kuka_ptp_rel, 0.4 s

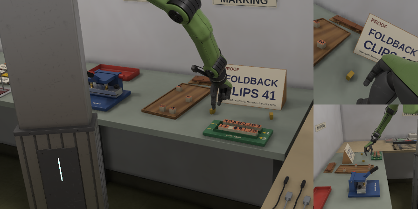R joints -48 54 67 7 87, 144 -573 72, 3 15 -99, 82 -58 -6, 17, tips 15 24 124, 15 70 126, 7 44 74, -10 40 66. Torso joints 923. Base. Camera -1488 -350 813, 91 1 -41, -2 -100 -6

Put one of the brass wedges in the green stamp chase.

PTP_REL {A1 8.98, A2 -5.20, A3 7.40, A4 -24.55, A5 -1.64}
GRIP(17.6)
